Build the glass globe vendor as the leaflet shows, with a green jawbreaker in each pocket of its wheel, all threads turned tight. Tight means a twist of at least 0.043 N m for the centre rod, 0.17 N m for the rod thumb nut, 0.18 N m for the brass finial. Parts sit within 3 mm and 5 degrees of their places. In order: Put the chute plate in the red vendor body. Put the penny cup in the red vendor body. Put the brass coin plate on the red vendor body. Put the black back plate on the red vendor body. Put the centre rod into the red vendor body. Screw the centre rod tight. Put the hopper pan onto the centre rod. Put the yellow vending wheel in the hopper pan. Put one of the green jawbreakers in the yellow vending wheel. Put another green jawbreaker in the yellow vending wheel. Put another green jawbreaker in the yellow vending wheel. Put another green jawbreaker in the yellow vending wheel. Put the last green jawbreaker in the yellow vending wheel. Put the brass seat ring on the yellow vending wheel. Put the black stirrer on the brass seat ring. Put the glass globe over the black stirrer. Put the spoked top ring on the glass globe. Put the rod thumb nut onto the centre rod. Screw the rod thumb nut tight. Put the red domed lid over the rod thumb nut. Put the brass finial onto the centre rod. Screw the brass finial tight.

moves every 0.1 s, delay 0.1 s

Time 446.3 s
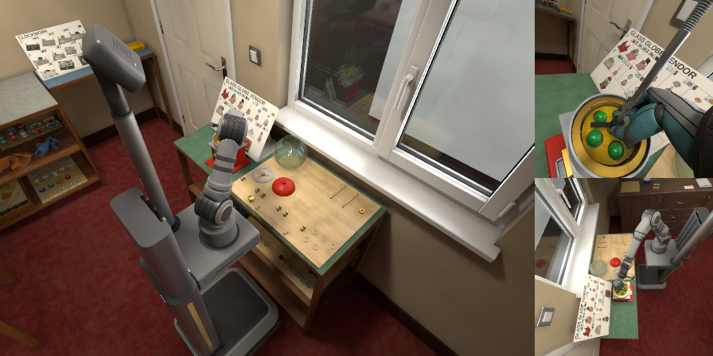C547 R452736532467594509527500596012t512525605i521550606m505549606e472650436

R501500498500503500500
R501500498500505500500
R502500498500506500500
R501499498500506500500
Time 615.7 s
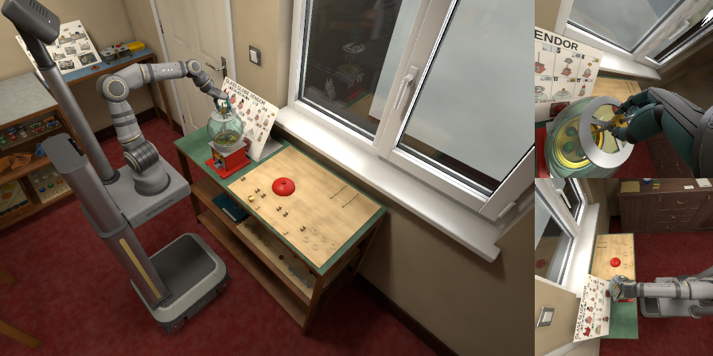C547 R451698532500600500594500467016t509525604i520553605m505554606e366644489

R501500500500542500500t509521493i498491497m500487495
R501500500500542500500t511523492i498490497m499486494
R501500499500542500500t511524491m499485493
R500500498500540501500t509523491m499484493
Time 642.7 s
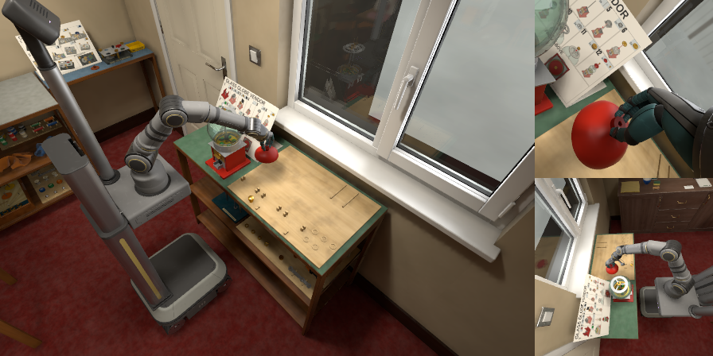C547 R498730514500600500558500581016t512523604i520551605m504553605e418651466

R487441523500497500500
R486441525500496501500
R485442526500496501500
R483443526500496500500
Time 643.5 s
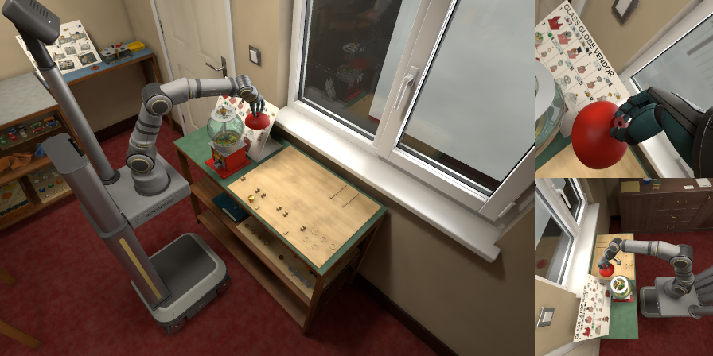C547 R486695530500600500552500586016t512523604i520551605m504553605e406644471

R466448516500496500500
R462450513500496500500
R457455508
R452460505500497501500
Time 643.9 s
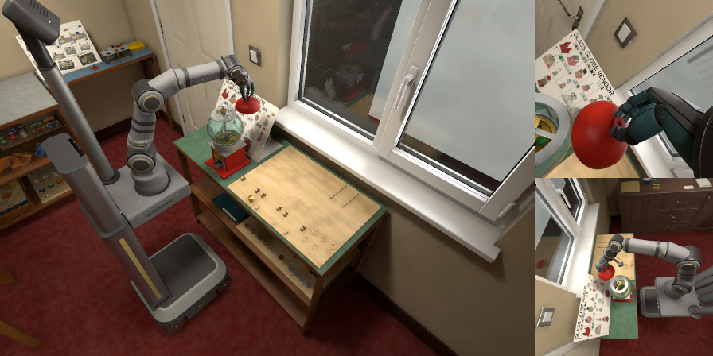C547 R475679534501600500548500588016t512523604i520551605m504553605e398641470

R447469500500497501500
R445478496i499492497m500489495
R450494493500498500500
R459510493
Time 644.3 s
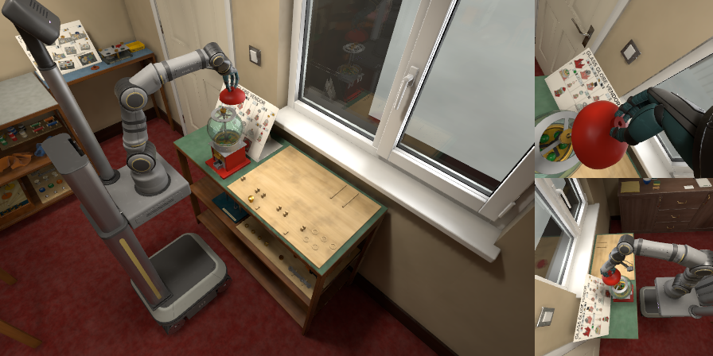C547 R458671534500600500546500589016t512523604i521550605m504552605e384638468

R473525494
R486532497
R495529498
R499521499
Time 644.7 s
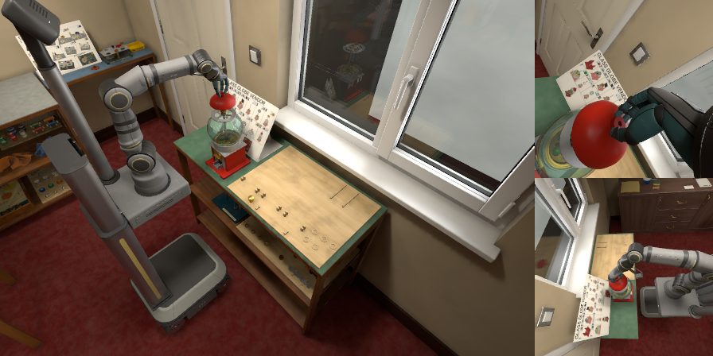C547 R451680533500600500545500589016t512523604i521550605m504552605e376638466

hold
hold
R501501500
hold
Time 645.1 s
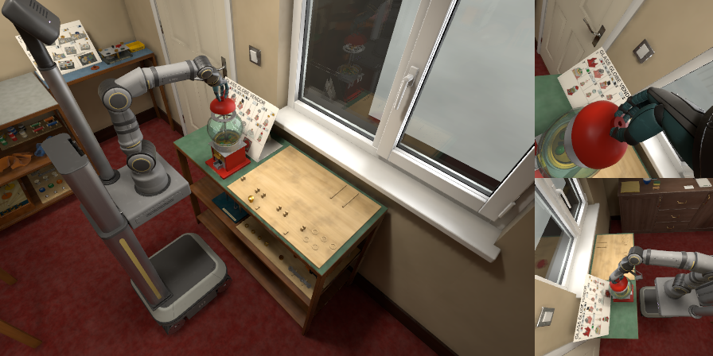C547 R451682533500600500545500589016t512523604i521550605m504552605e376638466

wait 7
R501501500
R501502499
R501504499
R501506499
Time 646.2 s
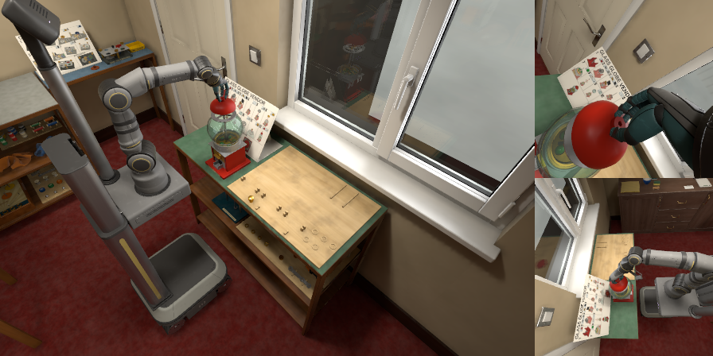C547 R451683532500600499545500589016t512523604i521550605m504552605e376638466

R500507500499500500500
R500508500
R500507500
R501506500
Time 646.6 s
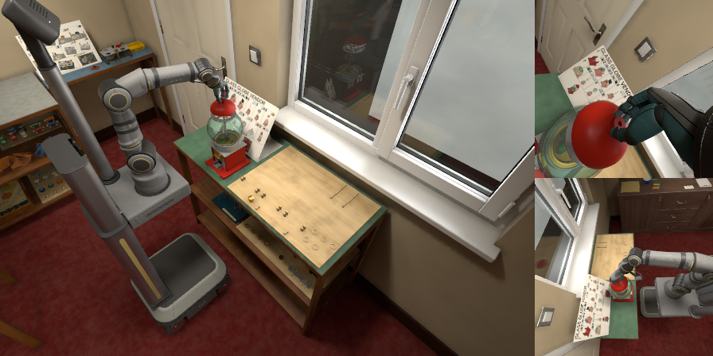C547 R451685532500600499545501589016t512523604i521550605m504552605e376638466

hold
hold
hold
hold
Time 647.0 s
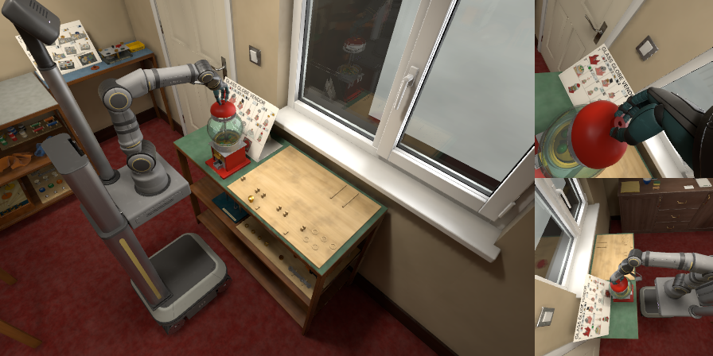C547 R451687532500600499545501589016t512523604i521550605m504552605e376638466

hold
R501502500
R500505500500500499500
R500509500
R500512500
R501511500
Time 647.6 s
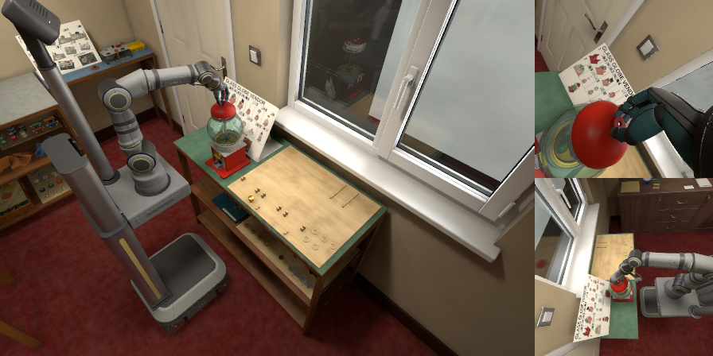C547 R451689532501600499545501589016t512523604i521550605m504552605e376638465

R501508500
R501505500
hold
hold
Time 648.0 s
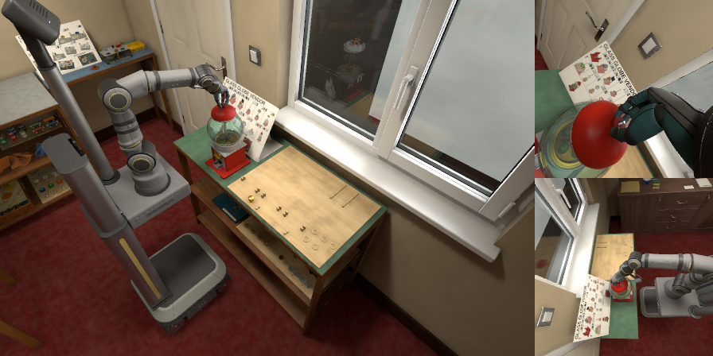C547 R451691532501600499545501589016t512523604i521550605m504552605e376638465

hold
hold
Ri498494498m501489494
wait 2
Rt501509498i499497499m499494498
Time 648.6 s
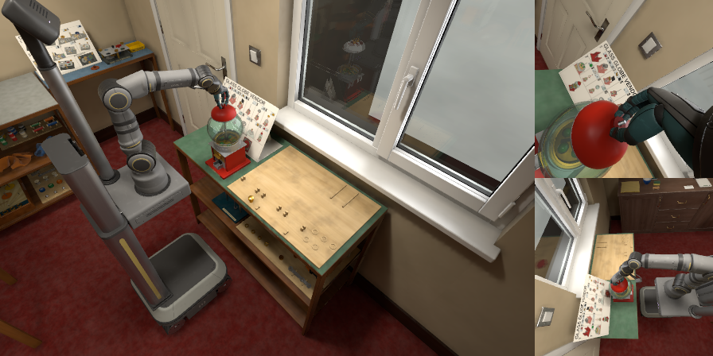C547 R451692532501600499545501589016t512522604i520550605m506552605e376638465

Rt500501500i500499500m499500500
Rt500499500i500501500m499501500
Rt500499500i500502500m500501500
Rt500498500i500502500m500502500
Rt500498500i500503500m500503500
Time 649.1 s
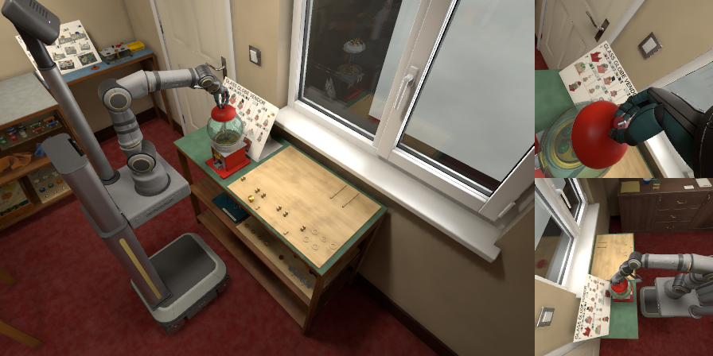C547 R451692532501600499545501589021t512520605i521553605m505555605e376638465

Rt500493500i500510500m500509500
Rt500495500m500507500
Rt500498500
Ri499502500
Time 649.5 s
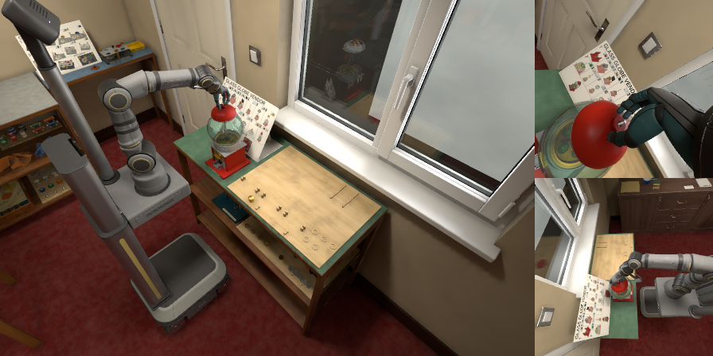C547 R451692532501600499545501589034t512515605i520562605m505562605e376638465

hold
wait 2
R501495500
R503490500
R512487499
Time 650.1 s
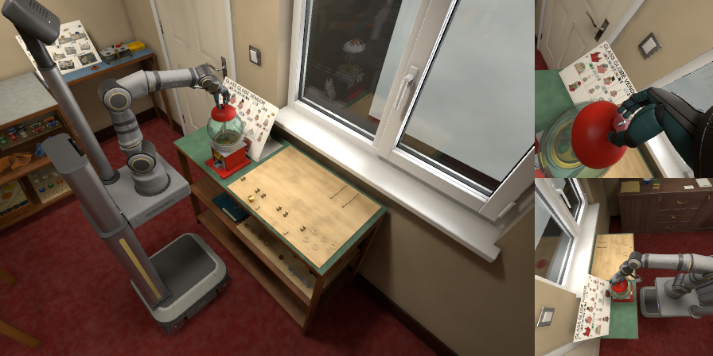C547 R451690533501600499545501589034t512516605i520562605m505562605e376638465

R524489497499500500500t500498500i500503500m501503500
R543501494499500501500
R557517490498500501500m500502500
R564534483497500502500
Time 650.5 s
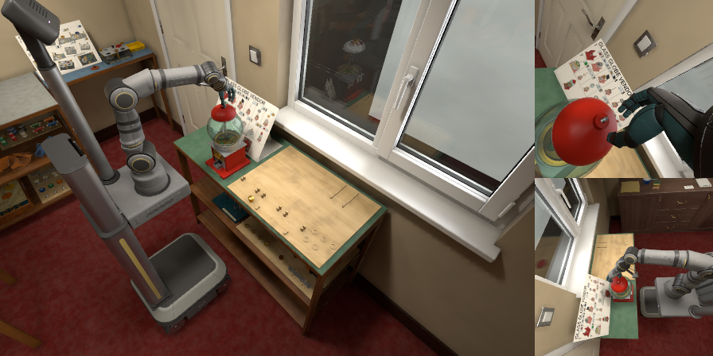C547 R461690531501600497545502589038t512514605i520565605m506565605e385638468

R562546476496500502500
R553554466495500502500
R543559458495500503500
R531561450495500503500
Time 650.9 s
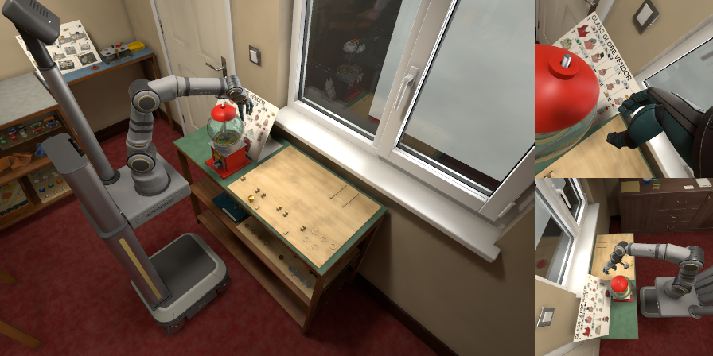C547 R480708520497600492545509589039t512514605i520565605m505565605e401642469

R521561444495500503500
R511562441494500503500
R504563440494500503500
R500564441495500503500
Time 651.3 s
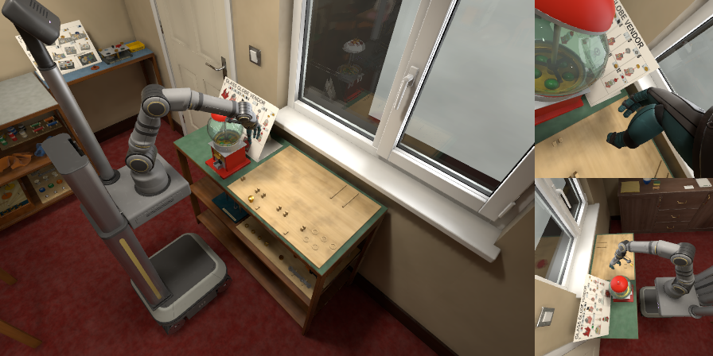C547 R484725503494599487544514588039t512514605i520565605m505565605e408645466

R497564441496500502500
R496563439497500502500
R495560438497500501500
R496555439498500501500
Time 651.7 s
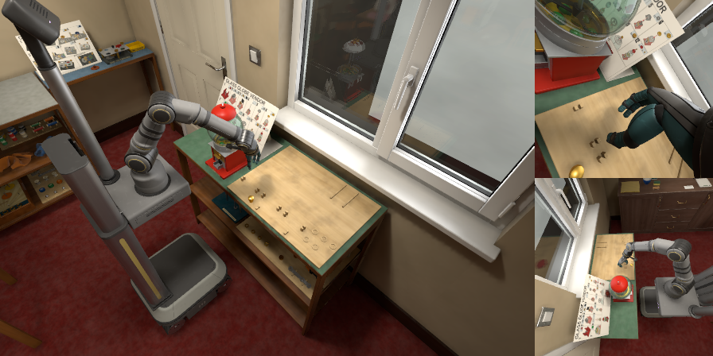C547 R483745484492598484544519588039t512514605i520565605m505565605e415649461

R496550444
R498539457
R498528472
R499516486
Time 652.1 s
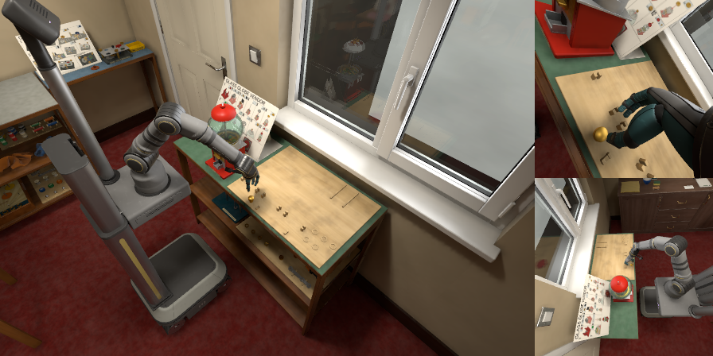C547 R482760468491598483544519588039t512514605i520565605m505565605e421654454

hold
hold
hold
hold
hold
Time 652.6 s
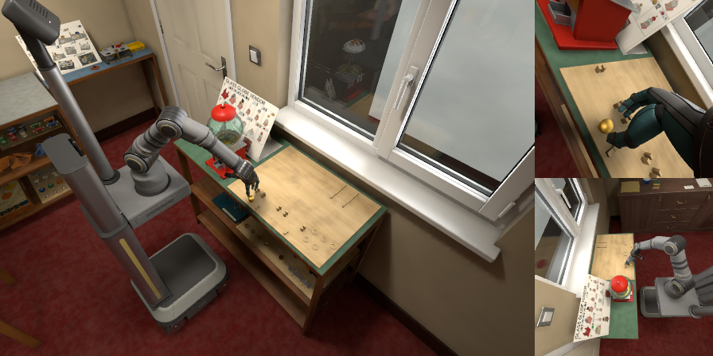C547 R482761467491598483544520588039t512514605i520565605m505565605e421655453

hold
R500504500
R500509500
R500517499
R500522499499500500500
R500524499
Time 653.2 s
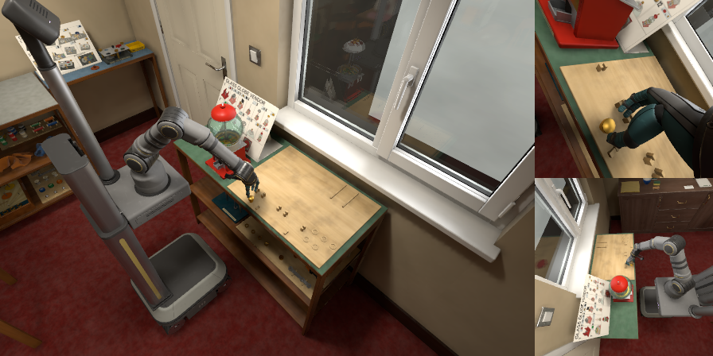C547 R482764467491598482544520588039t512514605i520565605m505565605e423657452

R499521499
R499515499
R500509499
hold
